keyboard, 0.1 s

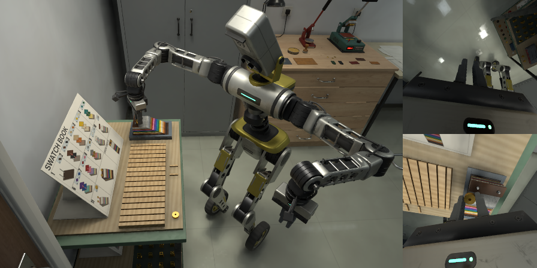R -248 792 1007, 0 100 0, -50 0 86, 25. L 293 737 468, 0 100 0, -72 0 70, 14. Base. Camera 915, 3 65 76, 100 -5 0

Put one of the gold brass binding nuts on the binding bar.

R> a9 w13 q1 x10
